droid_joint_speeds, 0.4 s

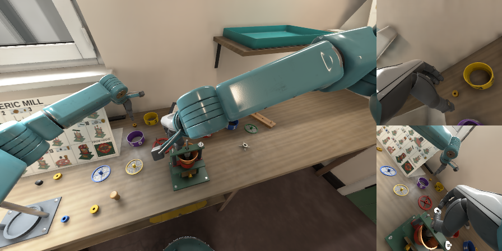R joints 122 14 -104 122 63 -65 88, 412 47 201, 3 2 -100, 86 51 4, 6, tips 18 32 106, 18 61 109, 7 46 63. L joints 81 36 -70 73 40 -78 66, 672 302 108, 0 0 -100, -86 -50 0, 57, tips 15 -1 125, 24 -73 126, 6 -74 125. Torso joints 265. Base. Head 0 45. Camera 166 0 522, 71 0 -71, 0 -100 0

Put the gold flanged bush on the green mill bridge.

[-0.09, -0.06, -0.05, -0.01, -0.12, -0.01, 0.08, 1.00, 0.000, 0.000, 0.000, 0.000, 0.000, 0.000, 0.000, 0.000, 0.000, -0.05, -0.03, -0.01, -0.10, -0.03, 0.09, -0.01, 0.60, 0.000, -0.033, 0.000, 0.000, 0.000, 0.000, 0.000, 0.006, 0.000, 0.000, 0.000, 0.000, 0.000, 0.00, 0.00]
